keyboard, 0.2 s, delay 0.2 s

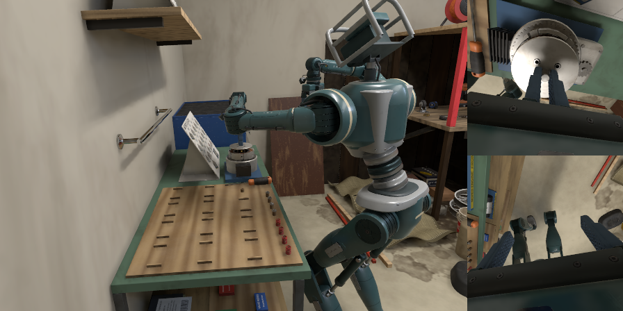R 368 249 1454, 0 100 0, 79 0 62, 110. L 15 383 1392, 0 100 -1, -5 1 100, 13. Base. Camera 536, -1 30 95, 100 5 0

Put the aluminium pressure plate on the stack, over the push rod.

L> f3 x6
